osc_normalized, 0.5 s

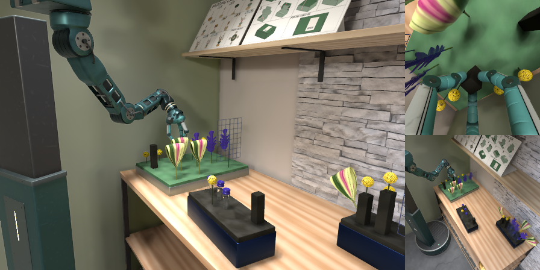R 554 -120 171, 8 -19 -98, 17 97 -18, 27, tips 0 -21 152, 17 10 152, -21 12 153. Base. Camera -569 -897 489, 85 49 -21, 50 -86 1

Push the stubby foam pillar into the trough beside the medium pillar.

[-0.134, -0.216, 0.633, -0.036, -0.027, 0.014, 0.83, 0.000, 0.000, 0.000, 0.000, 0.000, 0.000, 0.000, 0.000, 0.000, 0.000, 0.000, 0.000]
